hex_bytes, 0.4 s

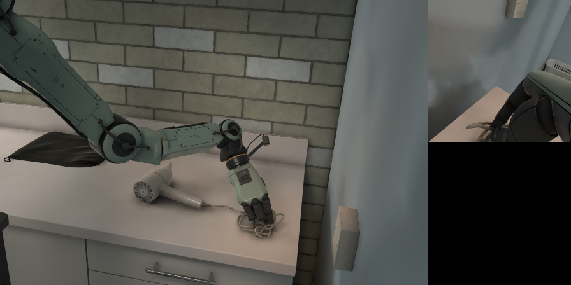R 177 627 1024, 42 91 4, 8 0 -100, 0, tips 16 47 147, 23 59 148, 8 54 76, -14 52 68. Camera 671, 2 37 93, 100 -4 0

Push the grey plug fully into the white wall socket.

7EE806840800800800FFF800800800800800800800800800800800800
